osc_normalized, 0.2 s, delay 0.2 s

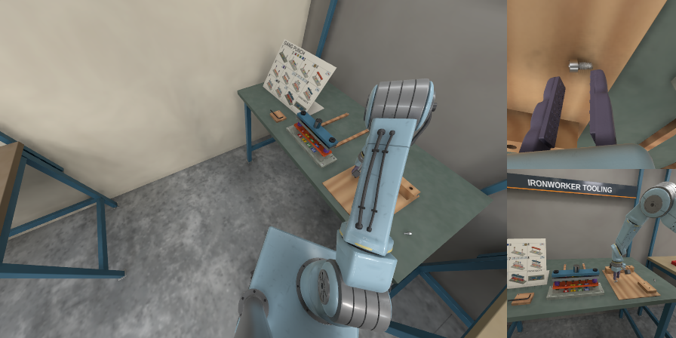R 564 -78 40, -2 0 -100, 15 99 -1, 26. Camera 5 210 700, 51 20 -84, 36 -93 0

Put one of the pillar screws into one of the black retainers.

[-0.020, -0.020, 0.019, -0.013, 0.039, 0.431, 0.28]
